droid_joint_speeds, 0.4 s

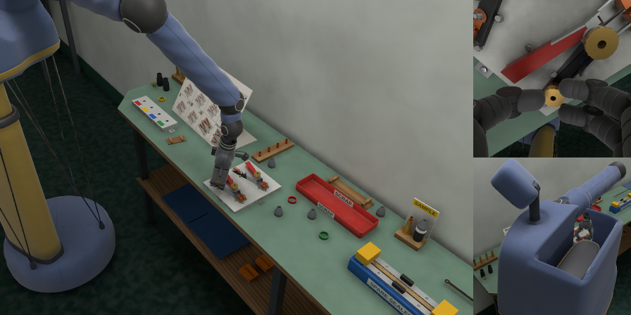R joints 64 103 -120 87 -38 18 -129, 177 -901 42, -2 19 -98, -91 -40 -6, 13, tips 0 -19 159, 15 16 160, -15 18 160. Torso joints 911. Base. Camera -876 -1595 1163, 67 40 -63, 52 -85 2

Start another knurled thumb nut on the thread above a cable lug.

[0.00, -0.02, -0.02, -0.02, 0.03, 0.01, 0.01, 1.00, 0.000, 0.003, -0.001, 0.000, 0.000, 0.000, 0.000, -0.003, 0.002, 0.000, 0.000, 0.000, 0.000]
